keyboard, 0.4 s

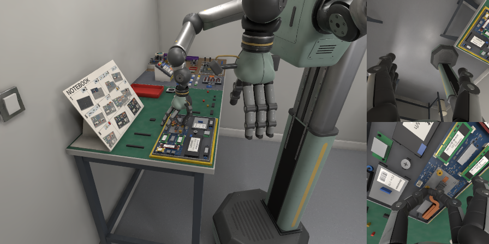R -4 572 931, 0 100 0, -89 0 -45, 0, tips 0 -8 144, 23 91 138, 0 6 144, -23 91 138. L 144 261 466, 0 100 0, -17 0 98, 126, tips 0 76 145, 23 -74 147, 0 -74 147, -23 -74 147. Base. Camera 620, 0 52 85, 100 0 0

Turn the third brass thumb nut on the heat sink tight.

R> r6 e1
